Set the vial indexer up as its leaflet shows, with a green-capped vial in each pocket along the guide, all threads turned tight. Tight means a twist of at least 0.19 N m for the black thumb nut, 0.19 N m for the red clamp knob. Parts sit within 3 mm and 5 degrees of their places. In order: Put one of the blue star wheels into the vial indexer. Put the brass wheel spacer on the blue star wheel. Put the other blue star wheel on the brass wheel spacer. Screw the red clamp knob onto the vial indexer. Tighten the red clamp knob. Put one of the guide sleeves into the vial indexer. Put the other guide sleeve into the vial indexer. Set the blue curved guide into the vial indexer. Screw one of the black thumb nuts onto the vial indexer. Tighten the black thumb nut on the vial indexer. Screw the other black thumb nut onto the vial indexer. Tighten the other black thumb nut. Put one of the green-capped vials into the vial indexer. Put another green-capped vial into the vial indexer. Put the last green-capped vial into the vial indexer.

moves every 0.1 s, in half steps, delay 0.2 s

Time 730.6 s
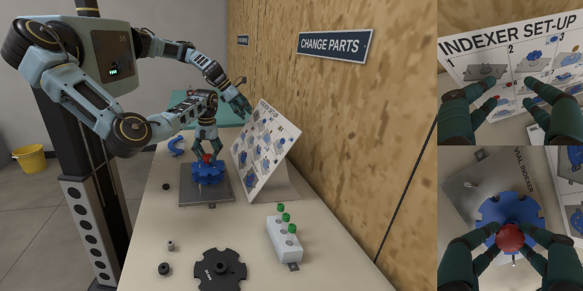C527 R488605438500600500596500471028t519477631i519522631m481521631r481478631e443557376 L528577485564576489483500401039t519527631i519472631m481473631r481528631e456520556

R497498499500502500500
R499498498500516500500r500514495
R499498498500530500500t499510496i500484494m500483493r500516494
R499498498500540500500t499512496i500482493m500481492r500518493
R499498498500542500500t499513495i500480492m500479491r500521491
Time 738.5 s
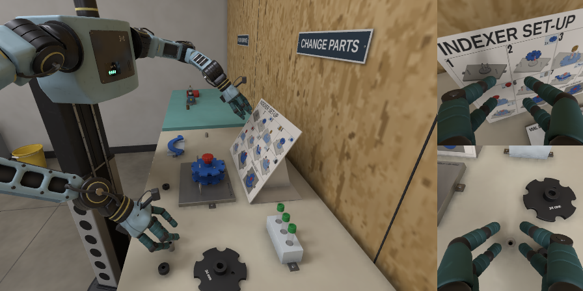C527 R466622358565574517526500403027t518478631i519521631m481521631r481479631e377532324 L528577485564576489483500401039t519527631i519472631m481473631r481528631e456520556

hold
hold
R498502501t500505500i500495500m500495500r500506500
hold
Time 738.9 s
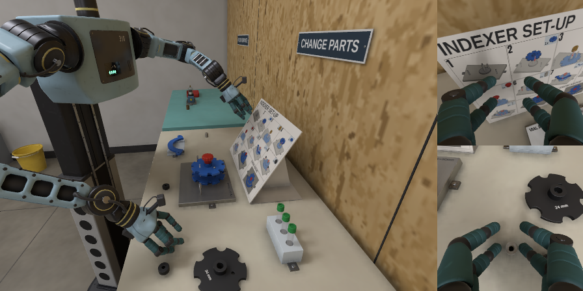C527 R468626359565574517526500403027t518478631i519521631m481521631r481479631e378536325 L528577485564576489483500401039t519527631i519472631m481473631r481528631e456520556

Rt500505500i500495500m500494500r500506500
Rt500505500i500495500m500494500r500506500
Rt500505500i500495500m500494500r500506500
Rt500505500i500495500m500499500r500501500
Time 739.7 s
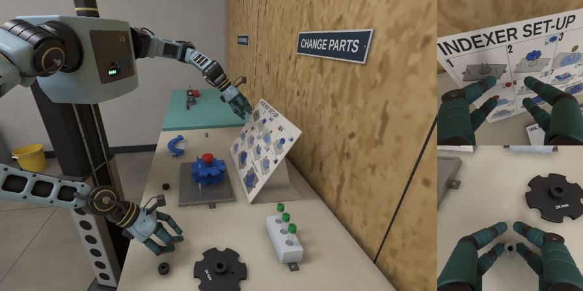C527 R468626359565574517526500403004t518490631i519511631m481516632r481484632e378536325 L528577485564576489483500401039t519527631i519472631m481473631r481528631e456520556

Rt500503500r500502500
Rt501502499i500495498m500494498r500507498
R498494501t501505497i500491495m500488496r500512496
R498480501t500508495i500487492m500484494r500516493
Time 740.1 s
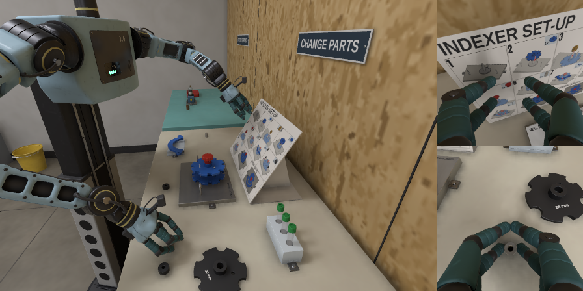C527 R468626359565574517526500403000t518494631i519507632m481516631r481485632e378536325 L528577485564576489483500401039t519527631i519472631m481473631r481528631e456520556

R498462501t500502499i500496498m500494498r500506498
R498450501t500501500i500498499m500495499r500505498
R498450501t500500499
R498462501t500501499i500498499
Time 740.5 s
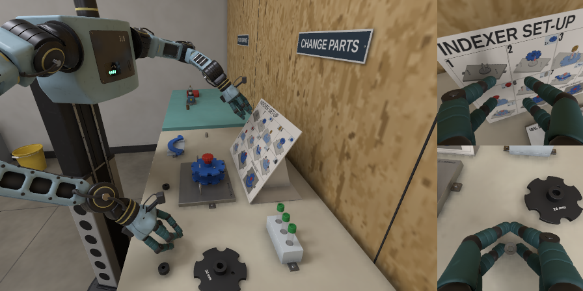C527 R468622359565574517526500403000t519494631i519506630m481515631r481486631e378533324 L528577485564576489483500401039t519527631i519472631m481473631r481528631e456520556

Rt500501499m500495498
hold
hold
Ri500497499
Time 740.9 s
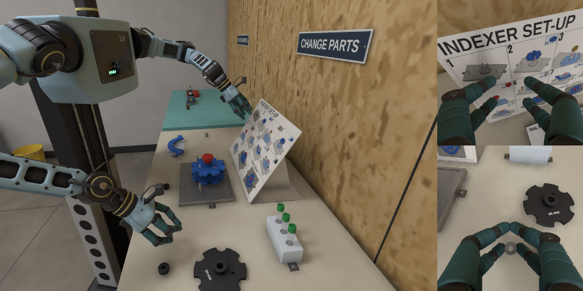C527 R468617359565574517526500403000t519493630i519507630m481516631r481486631e378529322 L528577485564576489483500401039t519527631i519472631m481473631r481528631e456520556

hold
R497496504
R502482517500496500500
R509466538500490500500
R519460576500476500500
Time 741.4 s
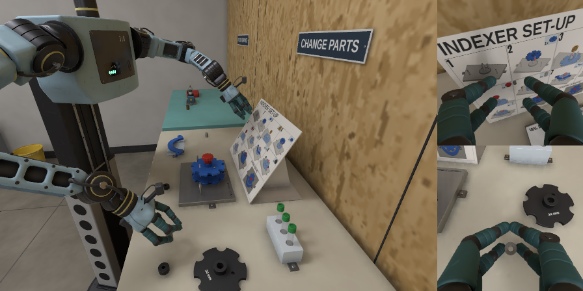C527 R468616359565574517526500403000t519493630i519506630m481516631r481486631e378528322 L528577485564576489483500401039t519527631i519472631m481473631r481528631e456520556

R530460609500460500500
R537466636500448500500
R542466650500438500500
R543464656500434500500
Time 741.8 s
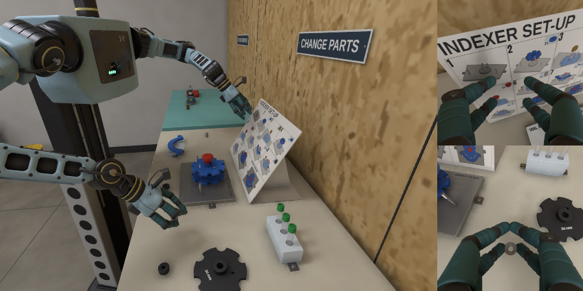C527 R471612370562574525537500407000t519493630i519506630m481516631r481486631e382529321 L528577485564576489483500401039t519527631i519472631m481473631r481528631e456520556

R542460658502432499500
R541460657502434499500
R538462651502438499500e598568546
R531482624502452499500e584558544
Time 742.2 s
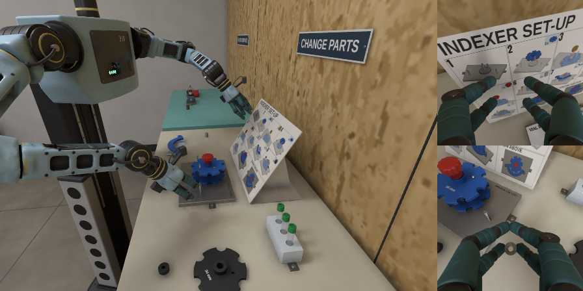C527 R479606396549575545568499427000t519493630i519506630m481516631r481486631e395541325 L528577485564576489483500401039t519527631i519472631m481473631r481528631e456520556

R521504588
R511514551502484499500
hold
hold
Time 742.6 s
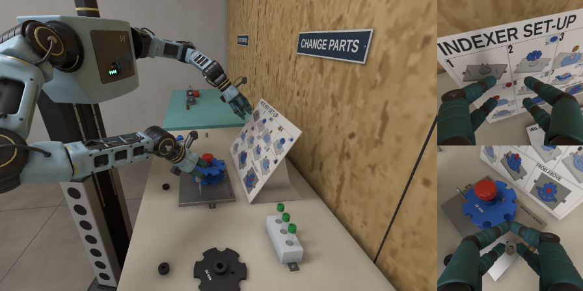C527 R483605413539574554581499442000t519493630i519506630m481516631r481486631e406550331 L529577485563576489483500401039t519527631i519472631m481473631r481528631e456520556

hold
R498500501
hold
R498500501
R499504503
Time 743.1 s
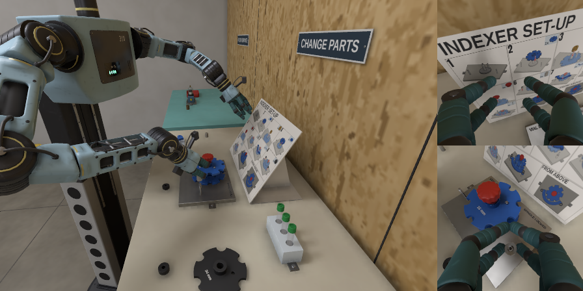C527 R483606414539574555582499443000t519493630i519506630m481516631r481486631e406550332 L528577485564576489483500401039t519527631i519472631m481473631r481528631e456520556

R499508503
R499516503
R498520501
R497522499
R497522499
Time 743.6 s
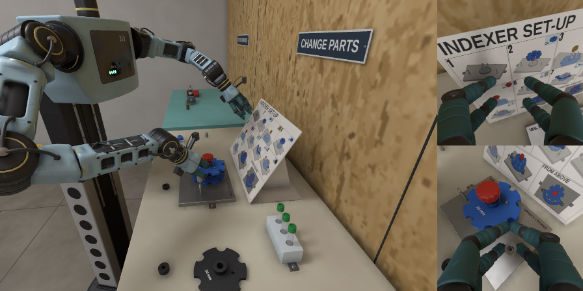C527 R483607414539574555582499443000t519493630i519506630m481516631r481486631e406551333 L528577485564576489483500401039t519527631i519472631m481473631r481528631e456520556

R497528499
R498534501
R497540499
R497542499
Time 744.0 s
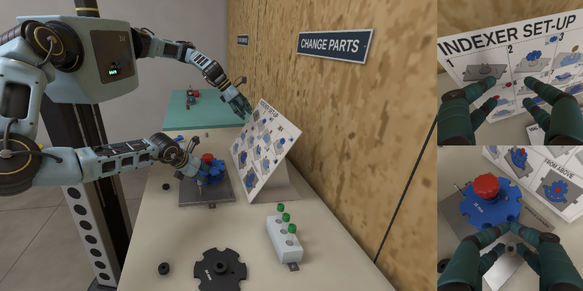C527 R483611414539574555582499443000t519493630i519506630m481516631r481486631e406553334 L528577485564576489483500401039t519527631i519472631m481473631r481528631e456520556

R497544499
R497542499
R498534501
R497524499497500499500
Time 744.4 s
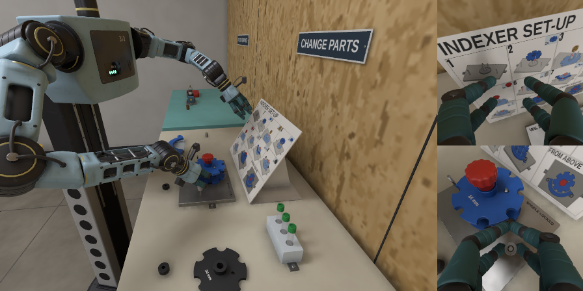C527 R483617414539574555582500443000t519493630i519506630m481516631r481486631e406554335 L528577485564576489483500401039t519527631i519472631m481473631r481528631e456520556

hold
R497506499
hold
hold
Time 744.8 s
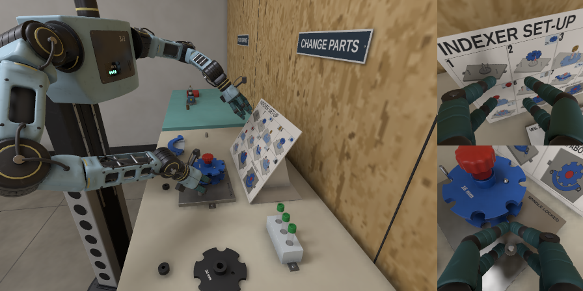C527 R483621414539574555582499443000t519493630i519506630m481516631r481486631e406556337 L528577485564576489483500401039t519527631i519472631m481473631r481528631e456520556

hold
Rt500501500i500499499r500504498
Rt500495500i500505500m500499499r500500499
Rt500489501i500511501m500503500r500496500
Rt500488501i500513501m500504500r500495500
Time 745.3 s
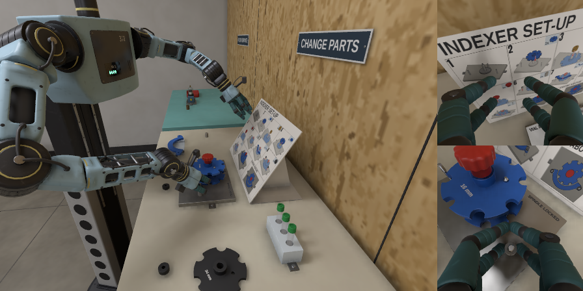C527 R483622414539574554582499443000t519492630i519507630m481516631r481485631e406556337 L528577485564576489483500401039t519527631i519472631m481473631r481528631e456520556

Rm500504500r500495500
Rr500497500
hold
hold
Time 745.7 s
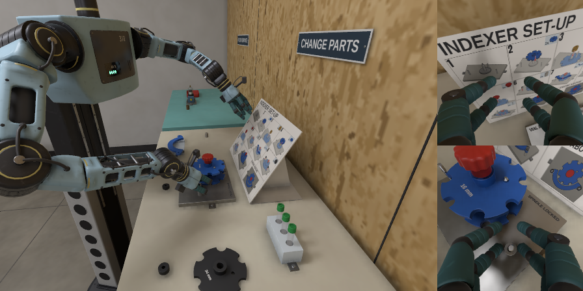C527 R483622414539574554582499443021t519481631i519519631m481519631r481481631e406556337 L528577485564576489483500401039t519527631i519472631m481473631r481528631e456520556

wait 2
R494476492 L483512520500502500500t500496501i500505500m500505500r500495500
R489450483500502500500 L466526543500504500500
R485412472500506500500 L442544575500512500500t500496500r500495500
R485384463500510500500 L424558601501518502500i500503499m500503499r500496499
R492362455500520500500e478432446 L410566617501526502500t500494498i500508498m500508498r500491497
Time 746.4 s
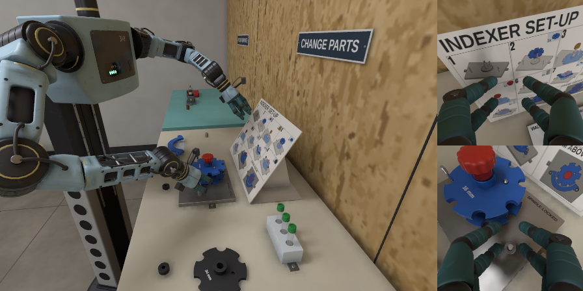C527 R483619413539574554582499443023t519480631i519520631m481520631r481480631e406555336 L527578487563576489482500402033t519525631i519475631m481475631r481525631e454520558

R503352449500528500500e482428448 L403570625501532502500t500498499i500503499m500503499r500497499
R516350444501538502500 L402570628499534503500t500495499i500507498m500507498r500493498
R528352440501544502500 L401570631500536504500t500502501i500497501m500497501r500503501
R541356436501548502500 L401568631500536504500
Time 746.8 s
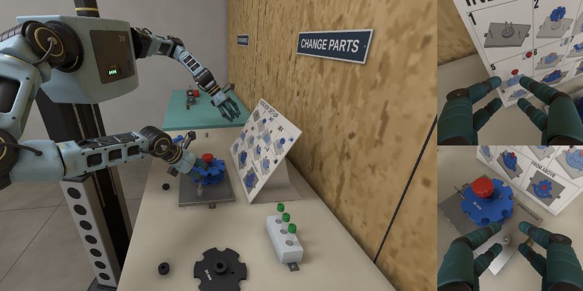C527 R482597406545575550575499434023t519480631i519520631m481520631r481480631e401543326 L513589506561577480469500405023t519520630i519481630m481481630r481518630e432511568

R552360430498550501500 L400566633502536504500i500496502m500496502
R562368425498550501500 L400564633501536502500r500503501
R567376417498550501500 L402564632503536501500
R574394405500552500500 L405566629503532501500e526470493
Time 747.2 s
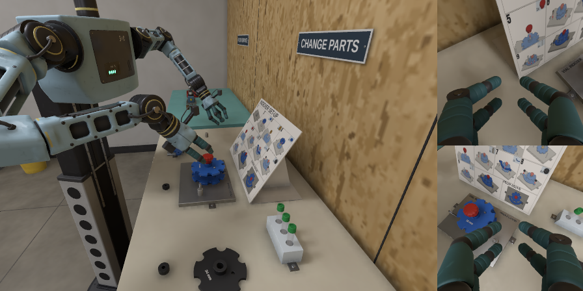C527 R488576396554575537557499418023t519480631i519520631m481520631r481480631e403536323 L498600525554578469451500413027t519522631i519479631m481479631r481520630e422501570

R575420393500552500500 L411570619501528502500e529496496
R559478388500552500500 L432570590501520502500
R537536393500552500500 L455564557
R508592412500552500500e470506500 L475546529
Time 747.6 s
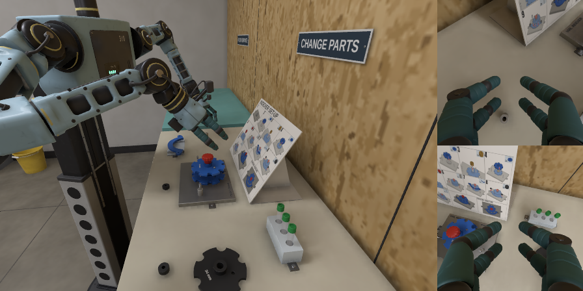C527 R500561381562576522534500406023t519480631i519520631m481520631r481480631e407533322 L484611545548578461437500422027t519522631i519478631m481478631r481521631e426499569

R484628434500552500500
R466648457498552501500
R455656474498548501500
R450656486498540501500 L499500498500500500500
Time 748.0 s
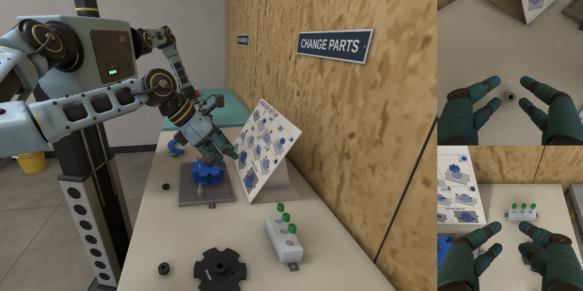C527 R502573368565576505508500400023t519480631i519520631m481520631r481480631e402536323 L480618550547579460435500424027t519522631i519478631m481478631r481521631e427503569

R449650493500532500500 L499500498
R453628497500522500500e473546526
R462600497
R474564498
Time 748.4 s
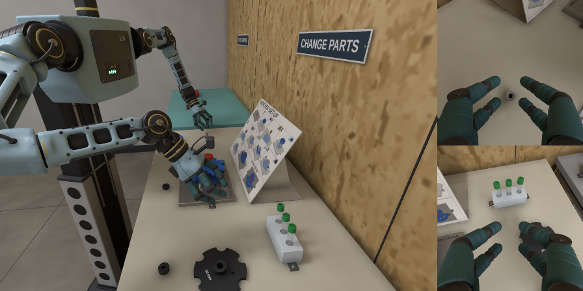C527 R496596365564576491487500401023t519480631i519520631m481520631r481480631e397545327 L480618550547579460435500424027t519522631i519478631m481478631r481521631e427503569

hold
R493514499
hold
hold
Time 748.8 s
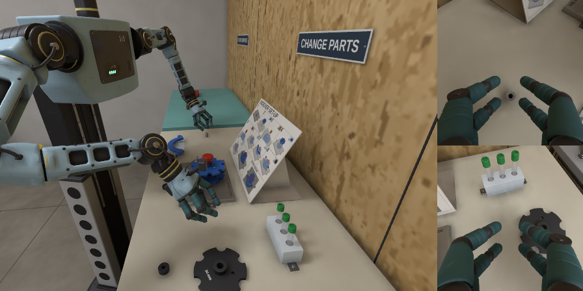C527 R492606365564576489483500401023t519480631i519520631m481520631r481480631e396547329 L480618550547579460435500424027t519522631i519478631m481478631r481521631e427503569

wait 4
R496500497
hold
hold
hold
L502518495
L505536488
